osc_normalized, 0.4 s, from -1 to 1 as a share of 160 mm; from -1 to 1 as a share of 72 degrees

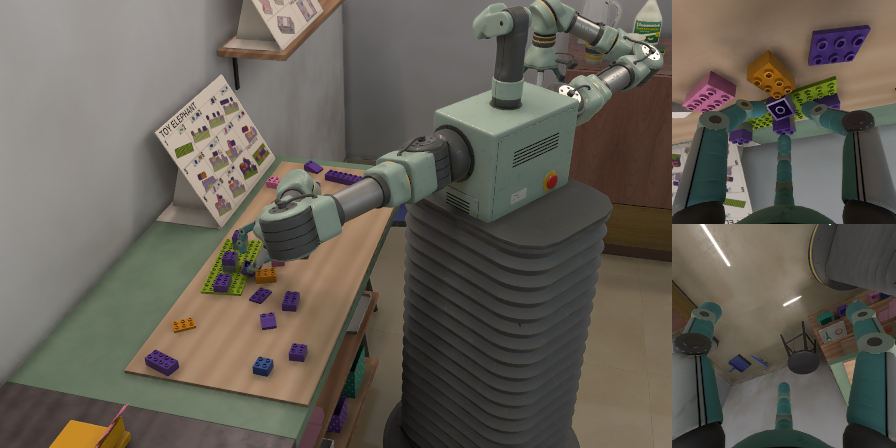R 261 -428 239, 0 0 -100, 37 93 0, 142, tips 0 -82 147, 71 41 147, -71 41 147. L 331 474 66, 46 26 -85, -71 68 -18, 47, tips 0 31 146, 27 -15 147, -28 -15 146. Base. Camera -963 1225 1056, 68 -52 -52, -62 -78 -3

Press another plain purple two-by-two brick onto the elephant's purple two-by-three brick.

[-0.002, 0.000, 0.000, 0.000, 0.000, 0.000, -1.00, 0.000, 0.000, 0.000, 0.000, 0.000, 0.000, 0.000, 0.000, 0.000, 0.037, 0.018, -0.100, 0.000, 0.001, -0.007, 0.35, 0.000, 0.000, 0.000, 0.000, 0.000, 0.000, 0.000, 0.000, 0.000, 0.000, 0.000, 0.000]
